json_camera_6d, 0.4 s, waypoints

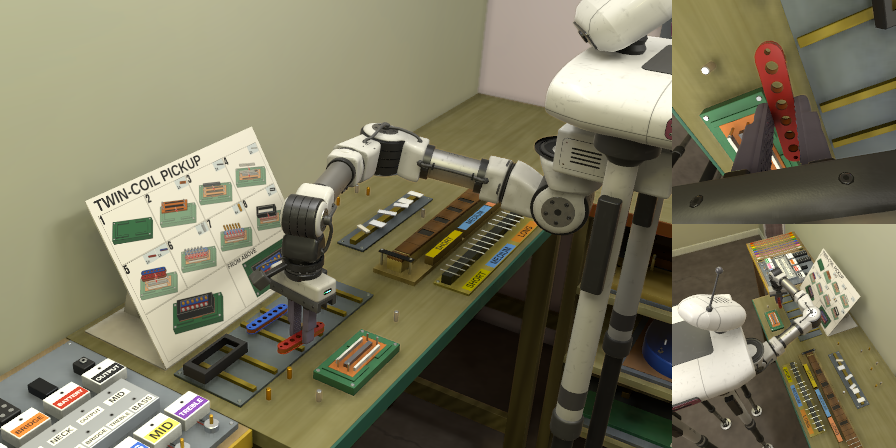R -59 187 1443, -4 89 45, -74 -33 58, 20. Base. Camera 910, 3 -89 -45
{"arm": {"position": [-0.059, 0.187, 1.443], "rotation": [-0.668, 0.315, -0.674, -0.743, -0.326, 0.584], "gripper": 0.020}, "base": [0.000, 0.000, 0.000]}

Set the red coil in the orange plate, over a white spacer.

{"arm": {"position": [0.027, 0.186, 1.463], "rotation": [-0.584, 0.355, -0.730, -0.811, -0.282, 0.512], "gripper": 0.014}, "base": [0.000, 0.000, 0.000]}
